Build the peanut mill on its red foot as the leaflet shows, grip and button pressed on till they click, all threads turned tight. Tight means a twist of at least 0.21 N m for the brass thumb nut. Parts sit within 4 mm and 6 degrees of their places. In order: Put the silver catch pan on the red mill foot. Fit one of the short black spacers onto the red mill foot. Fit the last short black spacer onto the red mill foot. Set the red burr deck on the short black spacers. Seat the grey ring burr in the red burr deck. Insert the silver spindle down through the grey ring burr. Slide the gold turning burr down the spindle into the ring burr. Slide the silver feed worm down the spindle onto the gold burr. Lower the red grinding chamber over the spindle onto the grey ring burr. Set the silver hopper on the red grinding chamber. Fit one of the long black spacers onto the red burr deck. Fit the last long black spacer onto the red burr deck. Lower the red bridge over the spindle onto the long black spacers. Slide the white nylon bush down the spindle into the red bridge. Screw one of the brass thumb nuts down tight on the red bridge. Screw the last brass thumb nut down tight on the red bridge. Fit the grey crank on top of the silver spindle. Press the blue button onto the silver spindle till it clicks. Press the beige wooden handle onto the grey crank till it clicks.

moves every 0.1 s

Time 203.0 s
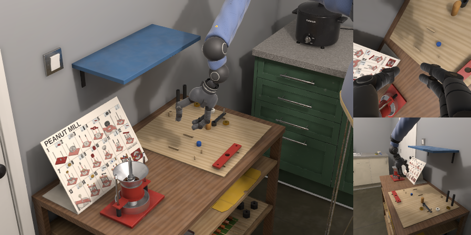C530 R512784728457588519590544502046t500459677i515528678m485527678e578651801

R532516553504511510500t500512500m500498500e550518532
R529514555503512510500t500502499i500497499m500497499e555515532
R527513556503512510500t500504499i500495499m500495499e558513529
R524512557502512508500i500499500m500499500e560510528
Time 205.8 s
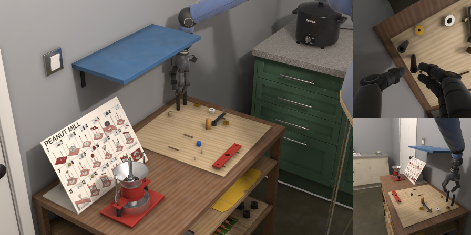C530 R498802831486599493546500411030t500473676i515525678m485525678e604661816

R501508499
hold
R502497499
hold
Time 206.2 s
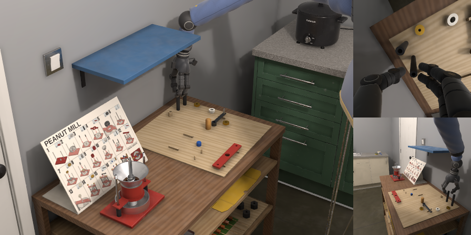C530 R498805831486599493546500411030t500473676i515525678m485525678e603662816

hold
hold
hold
R501497499
hold
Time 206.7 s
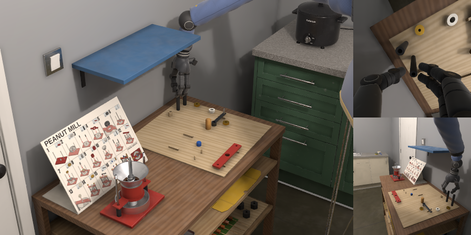C530 R498804831486599493546500411030t500473676i515525678m485525678e603662816

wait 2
Rt500504500i500495500m500495500
R501499499
Rt500504500i500495500
Rt500504500i500495500m500495500
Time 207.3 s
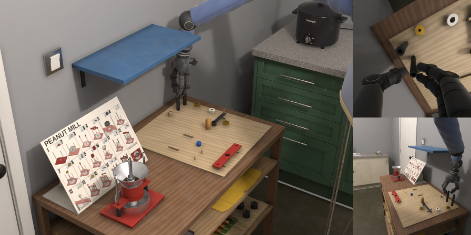C530 R498805831486599493546500411022t500476676i515521678m485521678e603662816

Rt500504500i500495500m500495500
Rt500504500i500495500m500495500
Rt500504500i500494500m500495500
Rt500504500i500494500m500495500
